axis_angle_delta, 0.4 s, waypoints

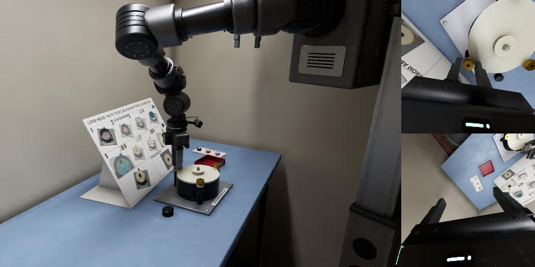R 456 -22 488, 0 0 -100, 0 100 0, 110. L 415 350 92, 0 0 -100, -95 31 0, 33. Base. Camera -319 885 479, 72 -63 -29, -65 -76 2

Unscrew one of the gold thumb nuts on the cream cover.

right position: 0.0 0.0 0.0; rotation: 0.53 -0.44 0.73 0.1
left position: 0.0 0.0 0.0; rotation: 0.00 0.00 -1.00 8.0; gripper: 0.0
base: 0.0 0.0 0.0
